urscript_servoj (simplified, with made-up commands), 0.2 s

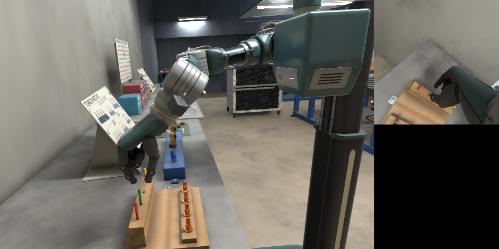R joints 81 -14 -92 72 -136 85 -92, 533 270 938, 1 0 -100, 100 1 1, 6, tips 15 32 125, 15 62 126, 6 44 74, -10 40 66, -21 39 59. Torso joints 699. Base. Camera 444 707 1180, -4 -96 -29, -100 5 -5
servoj([1.4199, -0.2412, -1.6048, 1.2574, -2.3717, 1.4898, -1.6032])
rq_move(239)
set_thumb([0.015, 0.032, 0.125])
set_index([0.015, 0.062, 0.126])
set_middle([0.006, 0.044, 0.074])
set_ring([-0.010, 0.040, 0.066])
set_little([-0.021, 0.039, 0.059])
set_torso([0.699])
set_base([0.000, 0.000, 0.0000])

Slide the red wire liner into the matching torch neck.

servoj([1.3909, -0.3476, -1.6069, 1.0771, -2.3899, 1.4349, -1.6515])
set_index([0.015, 0.061, 0.126])
set_middle([0.006, 0.044, 0.075])
set_base([0.000, 0.000, -0.0001])
